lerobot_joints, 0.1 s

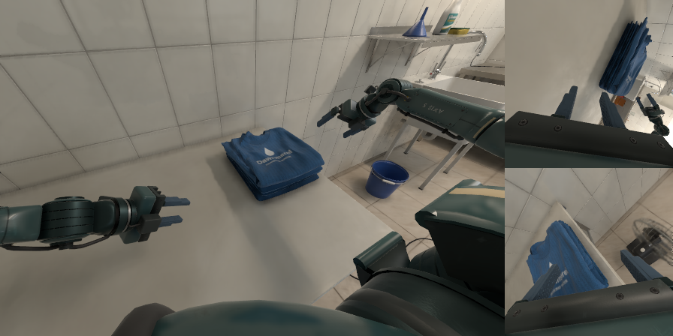R joints 97 90 -95 83 -80 55 23, 492 -582 981, 62 7 -78, -41 -82 -39, 110. L joints 111 30 -133 115 -130 6 -42, 442 -10 914, 26 -72 -64, 21 -61 77, 41. Torso joints 358. Base. Head -28 40. Camera 104 -40 1295, 68 -36 -64, -47 -88 0
{"right_j1.pos": 96.8, "right_j2.pos": 90.4, "right_j3.pos": -94.8, "right_j4.pos": 83.1, "right_j5.pos": -80.0, "right_j6.pos": 54.7, "right_j7.pos": 22.6, "right_grip.pos": 100, "left_j1.pos": 111.5, "left_j2.pos": 30.4, "left_j3.pos": -132.6, "left_j4.pos": 115.4, "left_j5.pos": -129.6, "left_j6.pos": 6.4, "left_j7.pos": -41.7, "left_grip.pos": 38, "t1.pos": 357.6, "forward.pos": 0.0, "left.pos": 0.0, "turn_left.pos": 0.0, "pan.pos": -28.0, "tilt.pos": 40.0}

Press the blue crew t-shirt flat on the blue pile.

{"right_j1.pos": 95.5, "right_j2.pos": 89.8, "right_j3.pos": -95.4, "right_j4.pos": 80.0, "right_j5.pos": -75.7, "right_j6.pos": 53.2, "right_j7.pos": 25.7, "right_grip.pos": 100, "left_j1.pos": 111.5, "left_j2.pos": 30.4, "left_j3.pos": -132.6, "left_j4.pos": 115.4, "left_j5.pos": -129.6, "left_j6.pos": 6.4, "left_j7.pos": -41.7, "left_grip.pos": 38, "t1.pos": 357.6, "forward.pos": -0.1, "left.pos": 0.1, "turn_left.pos": 0.0, "pan.pos": -27.9, "tilt.pos": 40.0}
